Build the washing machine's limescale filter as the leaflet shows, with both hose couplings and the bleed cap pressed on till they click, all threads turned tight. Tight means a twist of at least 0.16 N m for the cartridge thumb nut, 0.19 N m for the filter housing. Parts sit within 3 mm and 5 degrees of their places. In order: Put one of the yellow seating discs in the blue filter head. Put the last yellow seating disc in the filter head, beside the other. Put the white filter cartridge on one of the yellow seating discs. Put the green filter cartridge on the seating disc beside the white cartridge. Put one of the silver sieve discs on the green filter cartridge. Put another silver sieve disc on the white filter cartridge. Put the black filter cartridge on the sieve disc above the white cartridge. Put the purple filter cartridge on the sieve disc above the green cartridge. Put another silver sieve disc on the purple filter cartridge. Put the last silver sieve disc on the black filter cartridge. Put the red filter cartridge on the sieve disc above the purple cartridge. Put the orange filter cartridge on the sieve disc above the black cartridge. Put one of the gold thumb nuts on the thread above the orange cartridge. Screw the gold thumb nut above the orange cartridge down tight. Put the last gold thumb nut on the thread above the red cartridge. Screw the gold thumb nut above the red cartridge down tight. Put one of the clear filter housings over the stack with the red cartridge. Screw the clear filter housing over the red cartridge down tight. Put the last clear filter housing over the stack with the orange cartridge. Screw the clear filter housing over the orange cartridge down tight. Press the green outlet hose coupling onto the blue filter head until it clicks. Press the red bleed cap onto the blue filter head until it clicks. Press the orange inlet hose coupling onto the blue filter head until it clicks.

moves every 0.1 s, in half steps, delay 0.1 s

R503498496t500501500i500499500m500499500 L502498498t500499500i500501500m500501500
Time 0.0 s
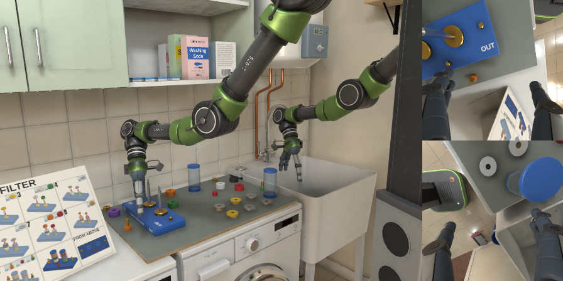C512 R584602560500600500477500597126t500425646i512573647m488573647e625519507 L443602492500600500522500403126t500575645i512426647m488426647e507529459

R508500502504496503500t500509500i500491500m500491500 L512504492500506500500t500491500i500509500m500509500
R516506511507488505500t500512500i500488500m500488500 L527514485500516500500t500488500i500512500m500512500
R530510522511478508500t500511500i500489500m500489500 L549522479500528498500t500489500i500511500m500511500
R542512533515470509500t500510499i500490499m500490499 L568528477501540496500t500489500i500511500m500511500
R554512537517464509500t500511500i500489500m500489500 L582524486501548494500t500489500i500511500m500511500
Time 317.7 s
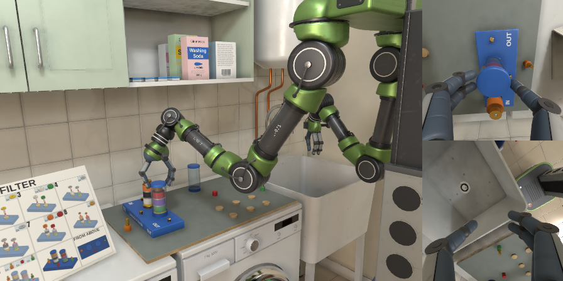C512 R620589604501600500514500401052t500465645i512534647m488534646e655589529 L453595519500600500412500453054t500537646i512466647m488466646e533576482

Lt500501500i500505500m500504500
Li500499500m500504500
Lt500495499i500502499m500501500
Lt500487498i500507499m500506499
Lt500480496i500514497m500512498
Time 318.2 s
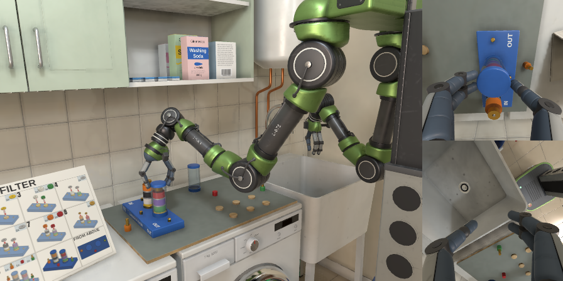C512 R620589604501600500514500401052t500465645i512534647m488534646e655589529 L454595519500600500412500452053t500538645i512467646m488468646e532576482

Lt500481496i500515497m500514497
L504498499500502500500t500481496i500516497m500515497
L504498499500516500500m500515497
L504498499500532500500
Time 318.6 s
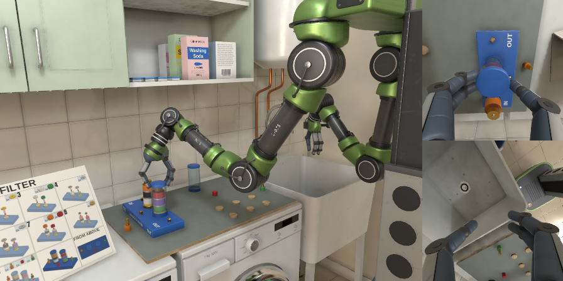C512 R620589604501600500514500401052t500465645i512534647m488534646e655589529 L454595519500600500412500452050t500536645i512468646m488469646e533576482

L502498498500546500500
L502498498500550502500
L502498500500538502500
L502498500500524502500
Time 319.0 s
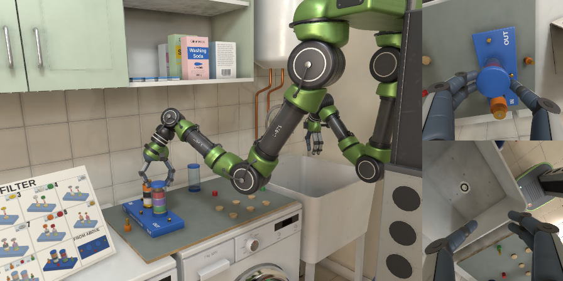C512 R620589604501600500514500401052t500465645i512534647m488534646e655589529 L454595519500600500404500474050t500536645i512468646m488469646e534578480

hold
hold
hold
hold
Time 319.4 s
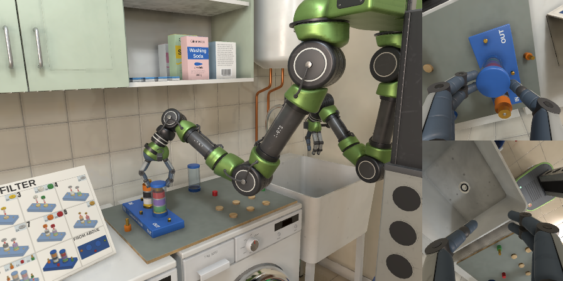C512 R620589604501600500514500401052t500465645i512534647m488534646e655589529 L454595519500600500403500478050t500536645i512468647m488469646e534578479

L502498498500518500500
L502498498500534500500
L502498498500548500500
L502498500502552500500
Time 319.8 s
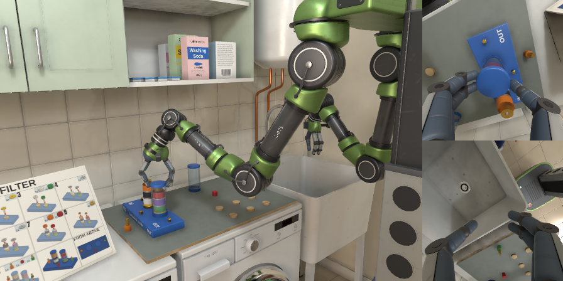C512 R620589604501600500514500401052t500465645i512534647m488534646e655589529 L454595519501600500401501489050t500536645i512468647m488469646e535578478

L502498500502540502500
hold
L502498498500514502500
hold
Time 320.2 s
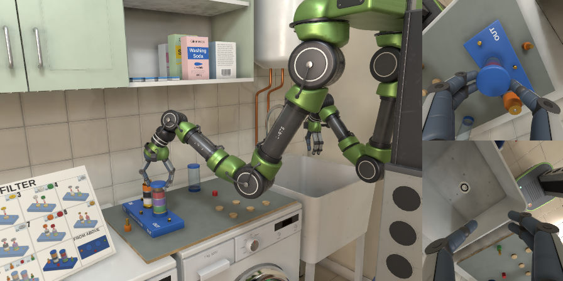C512 R620589604501600500514500401052t500465645i512534647m488534646e655589529 L454595519500600500400500505049t500535645i512468647m488470646e536579477

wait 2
Lt500486498i500512498m500510498
L502496498t500495499i500504499m500503499
L502492498t500501500i500499500m500499500
L502484500t500502500i500498500m500498500
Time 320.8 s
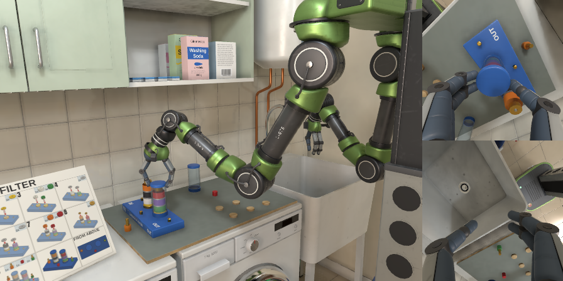C512 R620589604501600500514500401052t500465645i512534647m488534646e655589529 L454595519500600500400500506052t500537645i512467647m488468646e536579477

L506464509t500503500i500497500m500497500
L511446527t500504500i500496500m500496500
L523450562t500512500i500487500m500486500
L534468598500498500500t500509500
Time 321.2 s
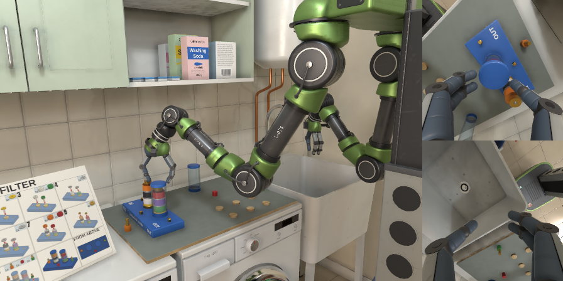C512 R620589604501600500514500401052t500465645i512534647m488534646e655589529 L455589523499600500400499507062t500542645i512462647m488464647e534578480

L543488625i500491500
L546500638
L548506640
L550510640502498500500
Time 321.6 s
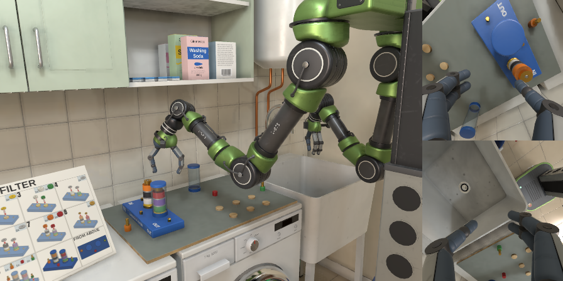C512 R620589604501600500514500401052t500465645i512534647m488534646e655589529 L461588542500600500400500506077t500548645i512454647m488454646e534574489

L550510640
L549510642
L549510642502498500500
L548510642
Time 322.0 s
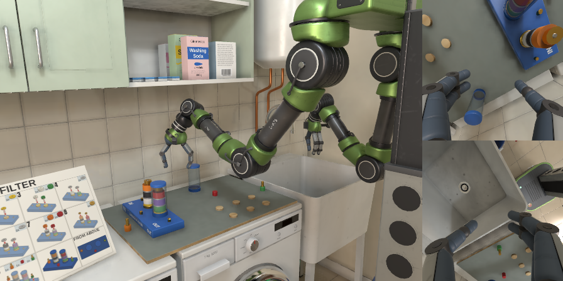C512 R620589604501600500514500401052t500465645i512534647m488534646e655589529 L469590564500600500400500505077t500548645i512453647m488454646e535569500

L548512642500498500500
L548510640
L547510636500498500500
L545510625
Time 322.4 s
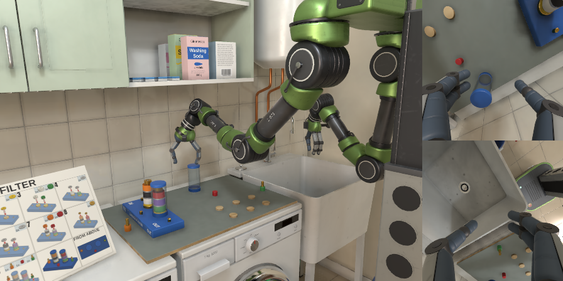C512 R620589604501600500514500401052t500465645i512534647m488534646e655589529 L476592585500600499400500504077t500548645i512453647m488454646e537559513

L536512599
L527514571
L517510540
hold
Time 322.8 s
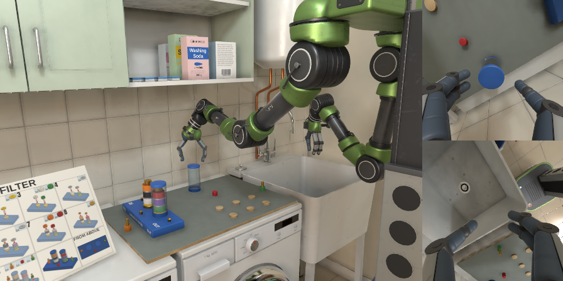C512 R620589604500600500514500401052t500465645i512534647m488534646e655589529 L481594599500600499400500504077t500548645i512453647m488454646e538550522

hold
hold
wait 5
L499498496
hold
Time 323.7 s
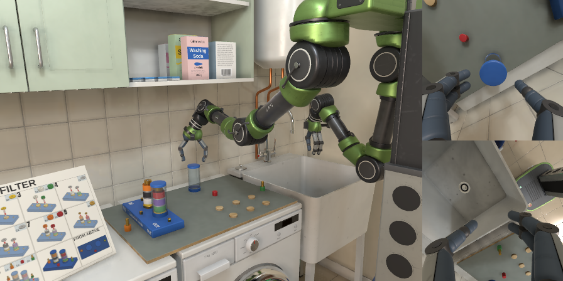C512 R620589604500600500514500401052t500465645i512534647m488534646e655589529 L481594600500600500400500504077t500548645i512453647m488454646e538550522

hold
hold
hold
L501544496t500494500i500505500m500505500
L499588496
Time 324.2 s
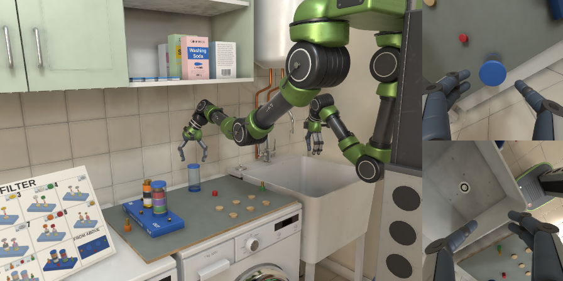C512 R620589604500600500514500401052t500465645i512534647m488534646e655589529 L481595600500600500400500504076t500547645i512454647m488454646e538550522

L499616494m500505500
L499614494t500495500i500505500m500505500
L499592494t500495500i500505500m500505500
L501570494t500495500i500505500m500505500
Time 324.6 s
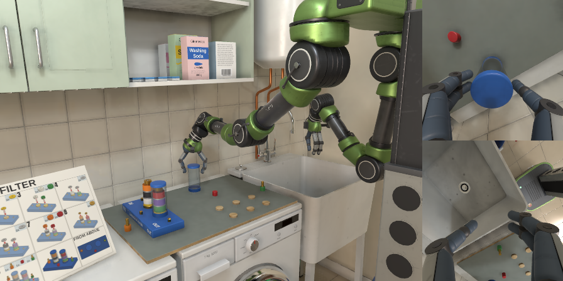C512 R620589604500600500514500401052t500465645i512534647m488534646e655589529 L481612599500600499400500504063t500540645i512460647m488460646e538551522

L501546496t500495500i500505500m500505500
L503528496t500495500i500505500m500505500
Lt500495500i500505500m500505500
Lt500495500i500505500m500505500
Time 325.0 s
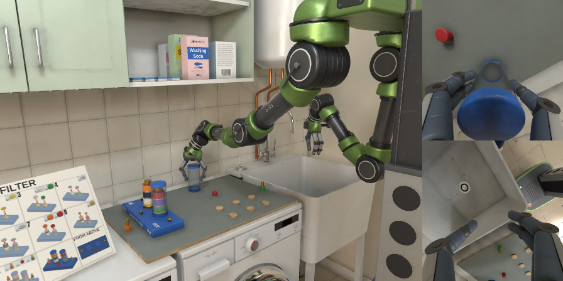C512 R620589604500600500514500401052t500465645i512534647m488534646e655589529 L481618599500600500400500504053t500535645i512465647m488465647e537550522

Lt500499500i500501500m500501500
Lt500491499i500507499m500506499
L501496496t500483496i500513498m500512498
L499490494t500477493i500518496m500517496
L493480484500498508500
L483468470502498521500t500478494i500519496m500518496
